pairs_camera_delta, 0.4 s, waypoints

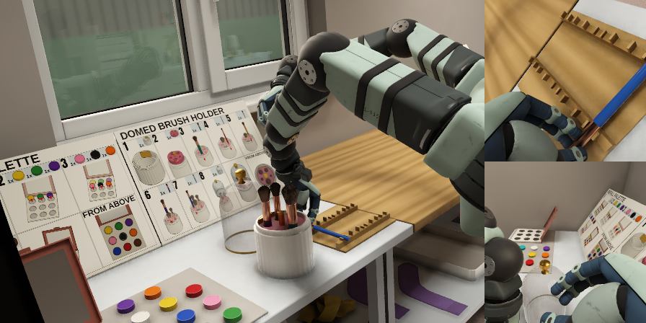R 88 -89 1099, 27 84 -47, -95 17 -25, 18, tips 13 24 104, 20 55 106, 5 55 105, -8 34 55. L 143 138 1052, -10 99 11, -75 0 -66, 6, tips 12 -29 104, 20 -47 106, 5 -48 105, -9 -34 52. Base. Camera 469, -12 -95 -28

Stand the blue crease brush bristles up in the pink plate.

R: position x=+0 y=+0 z=+0 grip=+1 thumb thumb_x=+0 thumb_y=+1 thumb_z=+0 index index_x=+0 index_y=+1 index_z=+0 ring ring_x=+0 ring_y=+0 ring_z=+0 | L: position x=-2 y=-13 z=-4 rotation rx=+0.1 ry=+0.6 rz=-0.4 grip=-6 thumb thumb_x=+1 thumb_y=-13 thumb_z=-4 index index_x=-1 index_y=+7 index_z=-2 middle middle_x=+0 middle_y=+5 middle_z=-3 ring ring_x=+0 ring_y=-1 ring_z=-3 | base forward=+0 left=+0 turn_left=+0.0
